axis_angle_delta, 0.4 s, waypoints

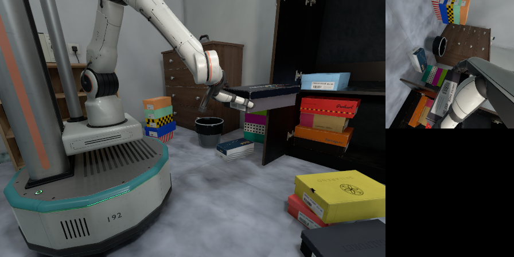R 539 -325 488, 87 -14 -47, 15 99 -1, 136, tips 22 -27 169, 30 158 171, 6 157 175, -17 162 165, -40 147 146. Base. Camera -6 -852 614, 49 81 -31, 85 -53 -4

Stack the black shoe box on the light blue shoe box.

position: 0.0 0.0 0.1; rotation: 0.07 -0.42 -0.90 0.5; thumb: -0.7 2.6 0.5; index: 0.0 -2.5 0.7; middle: -0.1 -1.8 0.2; ring: 0.0 -0.5 0.2; little: 0.1 -0.1 0.1
base: 10.3 -7.0 -1.6
